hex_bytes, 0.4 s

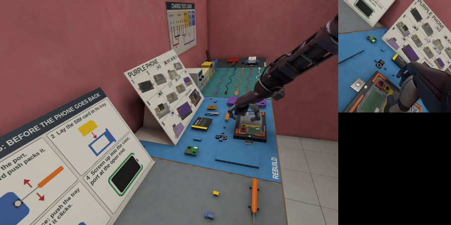R 226 353 571, 0 100 0, -90 0 43, 30, tips 13 11 91, 13 70 92, 5 37 63, -8 33 55, -18 33 50. Base. Camera 1201, -5 45 89, 99 12 0

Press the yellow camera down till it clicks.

7FC802839800800800C0480C82C8028107B17FF800800800800800800800800800800800800
